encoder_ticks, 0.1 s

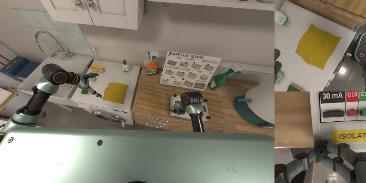R joints -15 13 125 14 -109 108, 325 -273 97, 0 1 -100, -17 -99 -1, 10, tips 0 -15 145, 12 17 146, -12 8 143. L joints -3 51 130 61 -84 49, 438 271 257, 35 -32 -88, -92 -32 -25, 126, tips 0 75 145, 12 -74 147, -12 -74 147. Torso joints 926. Base. Camera 117 3 760, 49 1 -87, 3 -100 0
1878,2198,3468,2206,810,3276,10,0,-15,145,12,17,146,-12,8,143,2018,2625,3531,2745,1093,2608,126,0,75,145,12,-74,147,-12,-74,147,926,0,0,2048

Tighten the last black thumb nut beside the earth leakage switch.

1879,2199,3469,2206,812,3276,0,0,-10,144,12,12,145,-12,7,143,2019,2622,3530,2744,1090,2607,126,0,75,145,12,-74,147,-12,-74,147,926,0,0,2048
